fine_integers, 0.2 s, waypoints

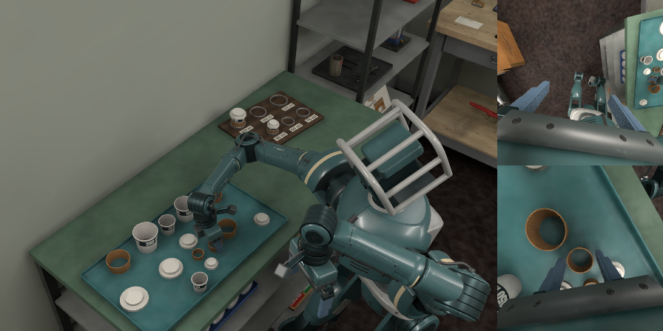R 377 -333 30, -22 -1 -98, -4 100 0, 57. L 378 176 428, 0 0 -100, 0 -100 0, 110. Base. Camera 820 736 1422, -34 -66 -67, -90 44 2
37747,-33308,2977,616,-29232,107,5663,37755,17572,42819,31412,6,16,11000,0,0,0

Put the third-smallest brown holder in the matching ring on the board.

37700,-33328,2767,486,-29333,31,4263,37761,17567,42862,31412,8,18,11000,-26,1,-2
